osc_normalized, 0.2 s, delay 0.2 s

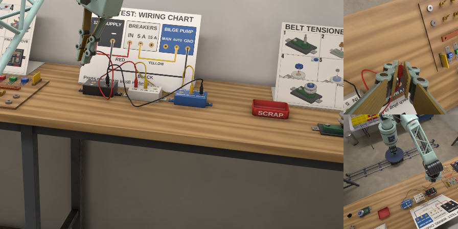R 1106 146 157, 8 28 -96, 47 84 28, 11. Camera -375 -324 586, 92 11 -37, 14 -99 7

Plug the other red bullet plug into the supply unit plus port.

[0.117, -0.009, -0.063, -0.131, -0.140, 0.123, 1.00]
